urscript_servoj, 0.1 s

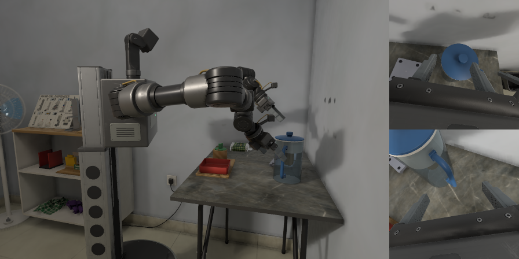R joints 101 39 -106 112 -50 -31 -43, 633 -186 152, 66 22 -72, 32 -95 0, 110. L joints 91 5 -65 69 -72 -31 -67, 720 -36 280, 63 -36 -69, -48 -88 1, 70. Torso joints 621. Base. Camera 271 -1138 412, 5 99 -16, 100 -5 0
servoj([1.7544, 0.6722, -1.8506, 1.9566, -0.8731, -0.5364, -0.7425]) # right
rq_move(0) # right
servoj([1.5961, 0.0874, -1.1294, 1.2108, -1.2492, -0.5468, -1.1719]) # left
rq_move(93) # left
set_torso([0.621])
set_base([0.000, 0.000, 0.0000])

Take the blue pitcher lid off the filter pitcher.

servoj([1.7547, 0.6701, -1.8506, 1.9567, -0.8747, -0.5370, -0.7405]) # right
servoj([1.6557, -0.0587, -1.1705, 0.9631, -1.2413, -0.5052, -1.2136]) # left
set_base([0.000, 0.000, 0.0001])
